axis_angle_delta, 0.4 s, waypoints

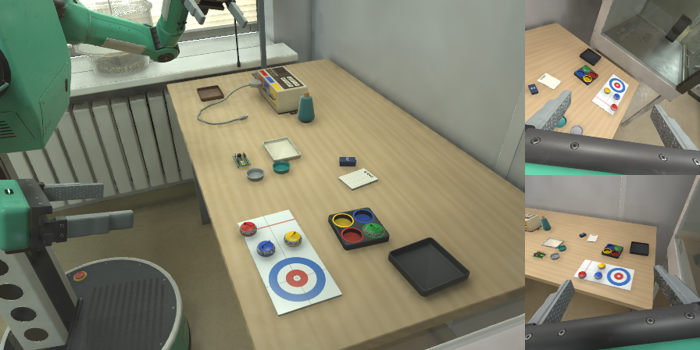R 326 -465 312, 85 40 -35, 48 -86 19, 110. L 527 75 400, 35 -82 -46, -83 -50 26, 110. Camera 476 -895 623, 10 82 -57, 99 -16 -5

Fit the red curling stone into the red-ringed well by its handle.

right position: -0.1 0.0 4.5; rotation: -0.79 -0.62 0.07 0.1
left position: 0.0 0.0 4.5; rotation: -0.29 -0.95 0.08 0.1
